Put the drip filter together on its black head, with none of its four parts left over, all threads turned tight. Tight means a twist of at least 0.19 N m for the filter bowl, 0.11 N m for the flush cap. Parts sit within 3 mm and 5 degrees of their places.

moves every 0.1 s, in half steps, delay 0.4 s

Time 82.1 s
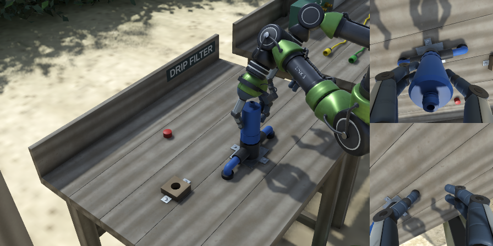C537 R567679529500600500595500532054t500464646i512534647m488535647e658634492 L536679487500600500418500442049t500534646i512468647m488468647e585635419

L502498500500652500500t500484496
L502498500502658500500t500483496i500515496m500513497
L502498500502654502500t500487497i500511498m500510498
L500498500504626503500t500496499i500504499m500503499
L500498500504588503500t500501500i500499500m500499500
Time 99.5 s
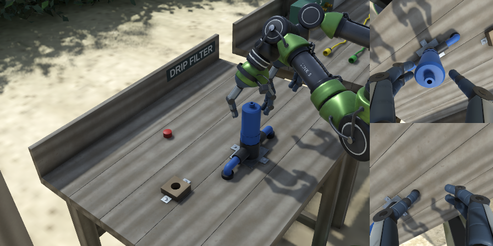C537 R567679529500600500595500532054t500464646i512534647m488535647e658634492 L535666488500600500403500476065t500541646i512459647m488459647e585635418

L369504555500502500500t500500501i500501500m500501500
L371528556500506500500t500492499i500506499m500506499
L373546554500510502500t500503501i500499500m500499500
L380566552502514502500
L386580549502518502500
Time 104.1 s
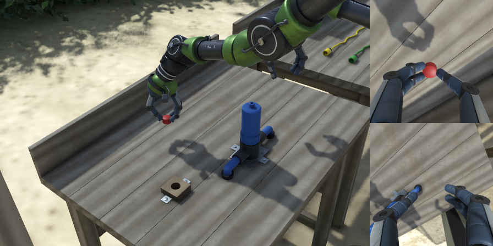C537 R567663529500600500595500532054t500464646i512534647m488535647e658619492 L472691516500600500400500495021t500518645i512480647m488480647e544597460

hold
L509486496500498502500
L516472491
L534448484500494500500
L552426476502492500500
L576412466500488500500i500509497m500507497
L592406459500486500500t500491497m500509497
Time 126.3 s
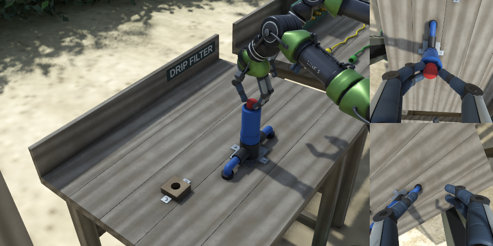C537 R567663529500600500595500532054t500464646i512534647m488535647e658618492 L536662487500600500418500557028t500524645i512478647m488479646e592619404

L500496500499372504500t500491501i500505500
L500496498498410502500t500496500i500505500
L500496498498448502500t500498500i500505500m500504500
Lt500501499i500501500m500504500
L502498498500490500500t500498499m500501500
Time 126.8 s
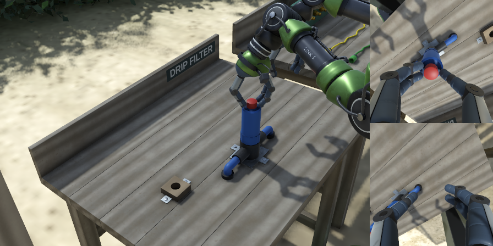C537 R567663529500600500595500532054t500464646i512534647m488535647e658618492 L536662487501600501406501465028t500523645i512478647m488478646e586619416

Lt500492497i500505498m500504498
Lt500486496i500510497m500508497
Lt500488496i500509497
L502498500500502500500t500487496i500510497m500510497
L502498500500512500500t500485494i500512496m500512496
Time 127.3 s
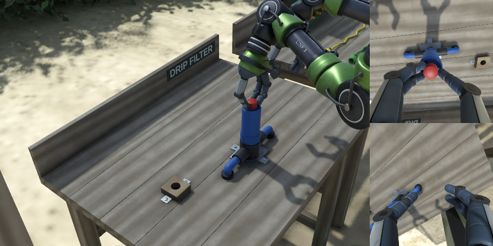C537 R567663529500600500595500532054t500464646i512534647m488535647e658618492 L536662487500600500422500438023t500521645i512481647m488481647e584619420

L502498500500528500500
L502498500500568500500
L502498500500606500500t500485494i500512495
L502498500500638500500
L502498500500652500500
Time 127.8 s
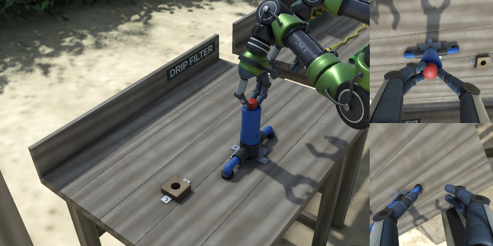C537 R567663529500600500595500532054t500464646i512534647m488535647e658618492 L536662487500600500420500440020t500519645i512482647m488482646e584619419

L502498500502658502500t500482493i500514495m500514495
L502498500502654502500t500486494i500511496m500511496
L502496500504626503500t500495499i500504499m500504499
L502496500504588503500t500501500i500499500m500499500
L502496500504540503500t500502500i500498500m500497500
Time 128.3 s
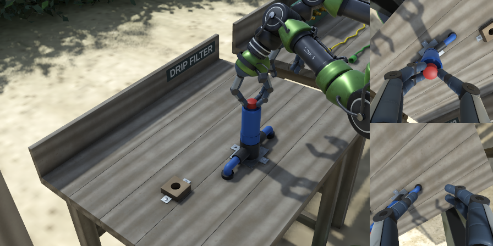C537 R567663529500600500595500532054t500464646i512534647m488535647e658618492 L535662487502600499402502519019t500518645i512483646m488482646e590619408

L502498498502496502500t500503500i500497500m500496500
L502498498502442500500t500504500i500496500m500496500
L503500496500398500500
L500500498500364500500i500497500m500498500
L500498500500348502500t500502500i500498500
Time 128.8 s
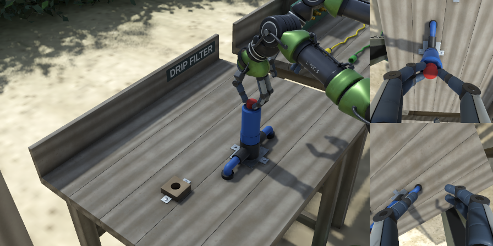C537 R567663529500600500595500532054t500464646i512534647m488535647e658618492 L536662488500600500426500568024t500521645i512480647m488480646e594618403

L498496500502340502500m500499500
L500496500501344504500t500496500i500505500m500504500
L500496500499372504500t500493500m500505500
L500496498498412502500t500495500i500505500
L500496498498460502500t500495500i500505500m500505500
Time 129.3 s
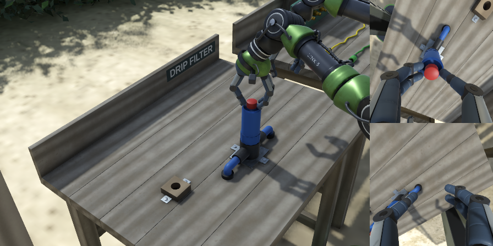C537 R567663529500600500595500532054t500464646i512534647m488535647e658618492 L536662487501600500400501505032t500525645i512476647m488476646e588619410

L500498498500504500500t500501500i500501500m500505500
L502498498500558500500t500499500m500502500
L502500498500598500500t500497499i500503499m500502499
L502500498500600500500t500498500i500502500m500500499
L500498498500580500500t500501500i500499500m500498500
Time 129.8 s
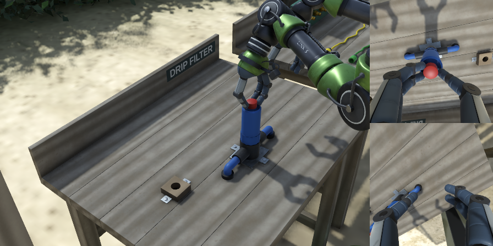C537 R567663529500600500595500532054t500464646i512534647m488535647e658618492 L535662487500600500419500442023t500520646i512480647m488481647e585619419

L500498498500538502500t500502500i500498500m500497500
L500498498500498502500t500503500i500496500m500496500
L502500498502444500500t500504500i500495500m500495500
L502500498502402500500t500494499i500506499m500505500
L502498498500398500500t500494499i500507499m500505500
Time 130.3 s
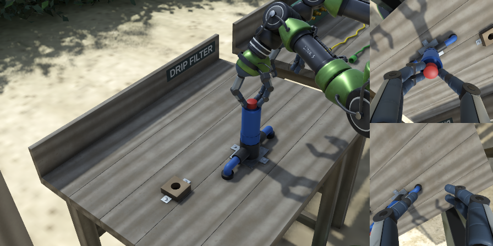C537 R567663529500600500595500532054t500464646i512534647m488535647e658618492 L536662487500600500401500488024t500522646i512480647m488481647e588619411

L500498500500418502500t500494500
L502496498498452500500t500499500i500501500
L500496498500476500500t500491497i500506498m500507498
Lt500482492i500513495m500513495
Lt500476488i500519492m500518492
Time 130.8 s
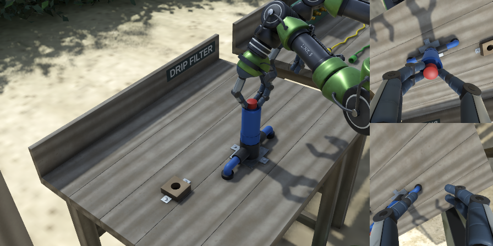C537 R567663529500600500595500532054t500464646i512534647m488535647e658618492 L536662487500600500413500451022t500520646i512481647m488481647e585619418

L502498500t500478490
Lm500519493
L502496500m500519493
L502496500500502502500
L502496500500512502500
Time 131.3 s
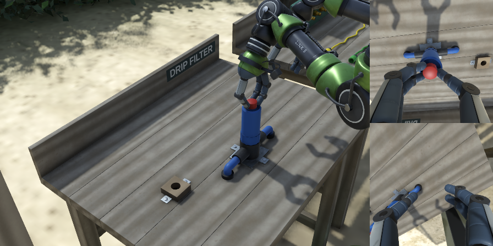C537 R567663529500600500595500532054t500464646i512534647m488535647e658618492 L535662487500600500422500438019t500518645i512482646m488482646e584619420

L502496500500524502500
L502496500500542500500
L502496500500558500500
L502496500500568500500
L502496500500574500500
L502496500500576502500
L502496500500574502500
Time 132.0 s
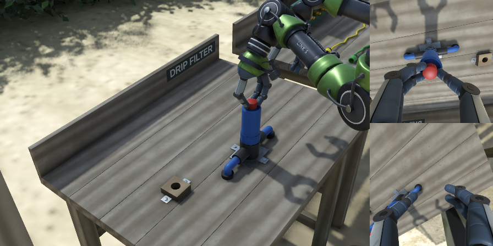C537 R567663529500600500595500532054t500464646i512534647m488535647e658618492 L535662487500600500412500452019t500518645i512482646m488482646e585619417

L502496500502568502500
L502496500502560500500
L502496500502554500500
L502496500500550500500
L502496500500548502500
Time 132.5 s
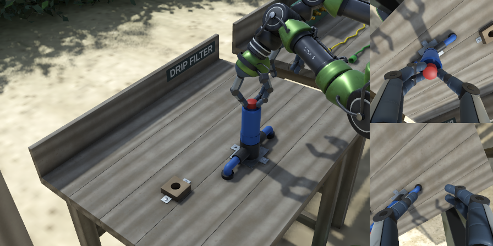C537 R567663529500600500595500532054t500464646i512534647m488535647e658618492 L535662487500600500400500498019t500518645i512482646m488482646e588619410

L502496500500548502500
L502494500502548502500
L502494500502550500500
L502496498502550500500
L502496498500550500500
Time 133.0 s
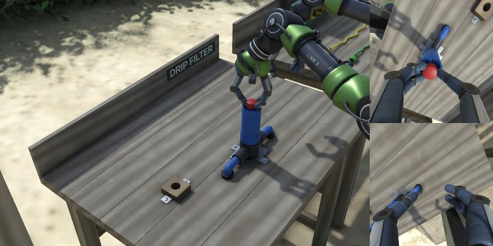C537 R567663529500600500595500532054t500464646i512534647m488535647e658618492 L535662487500600500404500528019t500518645i512482646m488482646e591619406

L502496500500548500500
L502494500500546502500
L502494498502534502500
hold
L500496498502510500500
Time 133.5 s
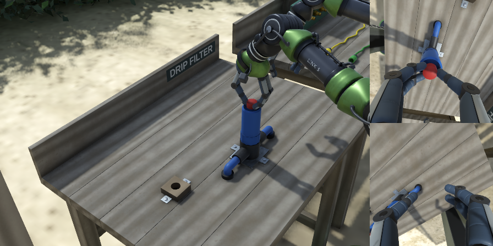C537 R567663529500600500595500532054t500464646i512534647m488535647e658618492 L535662488500600500418500557019t500518645i512482646m488482646e593619403

L500496498
hold
hold
L500496498500500500500t500484494i500515495m500514495
L500496498500498500500t500495498i500505498m500505498
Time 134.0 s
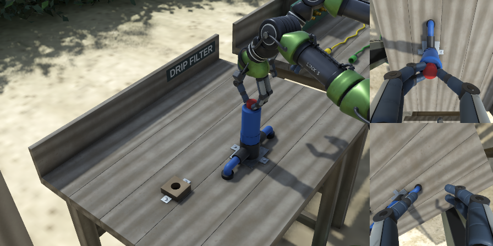C537 R567663529500600500595500532054t500464646i512534647m488535647e658618492 L536662488500600500430499571019t500518645i512482646m488483646e594618403

L500496498500496500500t500501500i500499500m500499500
L500496498500494500500t500502500i500498500m500498500
L500496498500484500500t500503500i500497500m500497500
L503498496500468500500t500504500i500497500m500496500
L503498496498432500500t500505500i500496499m500495499
L503500496498396500500i500497500
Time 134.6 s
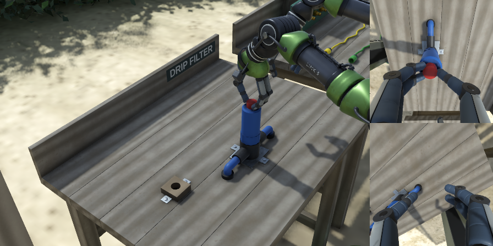C537 R567663529500600500595500532054t500464646i512534647m488535647e658618492 L535662488500600500429500571022t500519645i512480647m488481647e594618403

L502500498500366500500m500498500
L500498500500350502500
L500498500502344502500
L498496500499348504500t500497501i500505500m500504500
L500496498499376504500t500490501i500511500m500511500
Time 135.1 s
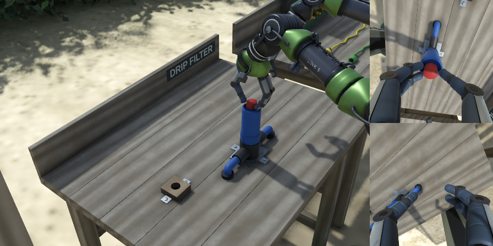C537 R567663528500600500595500532054t500464646i512534647m488535647e658618492 L536662487501600499409501541033t500525645i512475647m488475646e591619406

L500496498498410502500t500495499i500505499m500504499
Lt500498500i500503500m500502500
L502498498500474500500t500494498i500505498m500504499
L502498498500490500500t500484495i500512496m500511497
Lt500477490i500518493m500518494
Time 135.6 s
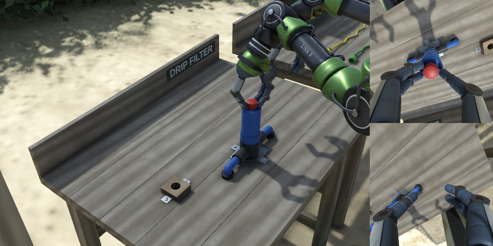C537 R567663529500600500595500532054t500464646i512534647m488535647e658618492 L535662487500600500413500451023t500521646i512480647m488480647e585619418

Lt500477489i500519493m500518493
hold
L502496500500502500500t500478490
L502496500500512500500
L502496500500524500500
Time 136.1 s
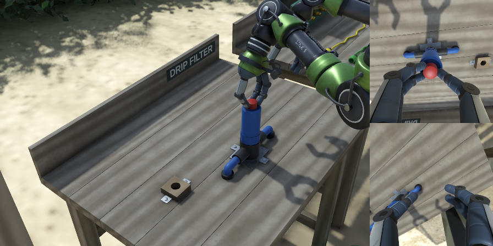C537 R567663529500600500595500532054t500464646i512534647m488535647e658618492 L535662487500600500422500438019t500518645i512482646m488482646e584619420

L502496500500536500500
L502496500500546500500
L502496500502550500500
L502496498502552500500
L502496498502552500500
L502496498500552502500
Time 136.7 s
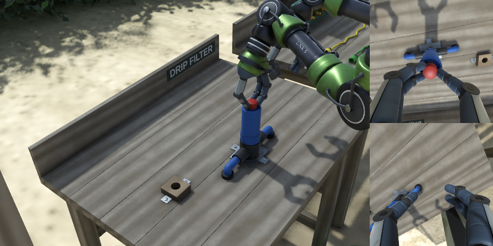C537 R567663529500600500595500532054t500464646i512534647m488535647e658618492 L535662487500600500415500447019t500518645i512481647m488482646e585619418

L502496500500544502500
L505498497500534502500t500479491i500521492
L503498496500524500500
L503498495500520500500
L503498496500498500500
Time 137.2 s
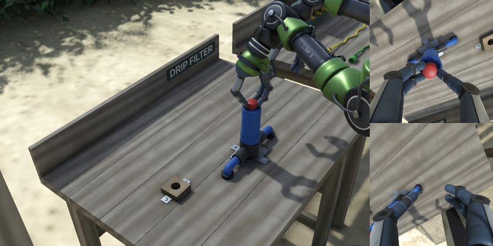C537 R567663529500600500595500532054t500464646i512534647m488535647e658618492 L535662488500600500403500477018t500517644i512481647m488483646e587619413

L503498496
hold
Li500522491m500513494
hold
Lt500484494i500517494m500510496
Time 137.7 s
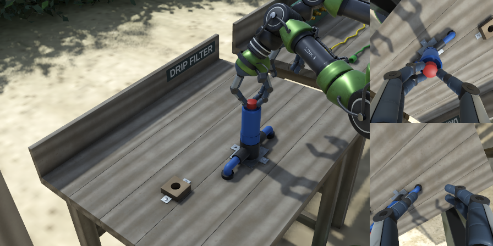C537 R567663529500600500595500532054t500464646i512534647m488535647e658618492 L535662488500600500401500489018t500518645i512480647m488485646e588619412

Lt500494498i500506498m500504499
L503498496500502500500t500501500i500499500m500499500
Lt500502500i500498500m500498500
L501496496500500500500t500503500i500497500m500497500
L502486492t500504500i500496500m500496500
L501476486t500513500i500490500m500486500
L503458464t500518500i500484499m500476499
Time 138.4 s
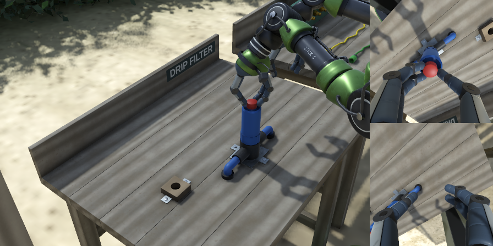C537 R567663529500600500595500532054t500464646i512534647m488535647e658618492 L535662488500600500401500487022t500520645i512478647m488483646e588619412

L502446437m500480499
L503446403t500509500m500489500
L504454376m500498501
L505468364i500499500m500501501
L506478367
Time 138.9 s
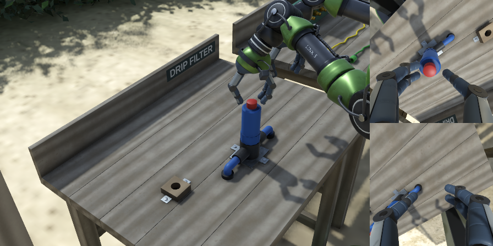C537 R567663529500600500595500532054t500464646i512534647m488535647e658618492 L535657484500600500401500486056t500536645i512464647m488463646e589619409

L505488391
L505494422
L503498454
L502500478498500500500
hold
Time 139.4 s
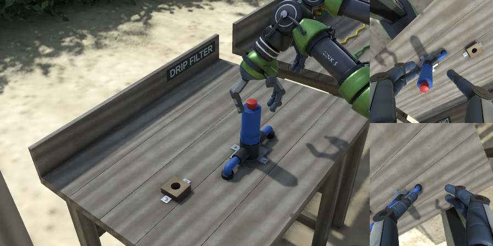C537 R567663528500600500595500532054t500464646i512534647m488535647e658618492 L536651461500600501401500486062t500540645i512461646m488461647e601616394

hold
hold
hold
hold
hold
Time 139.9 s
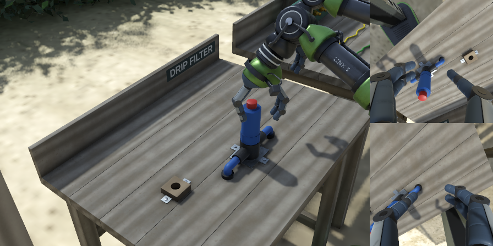C537 R567663529500600500595500532054t500464646i512534647m488535647e658618492 L536651455500600500401500486062t500540645i512461646m488461647e605615391

hold
hold
hold
hold
L502498498
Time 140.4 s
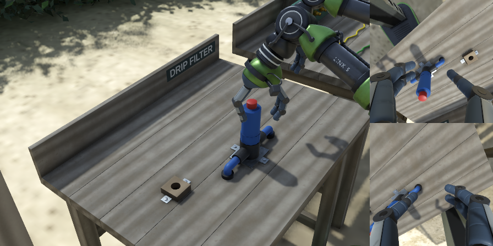C537 R567663529500600500595500532054t500464646i512534647m488535647e658618492 L536651455500600500401500486062t500540645i512461646m488461647e605615391

hold
hold
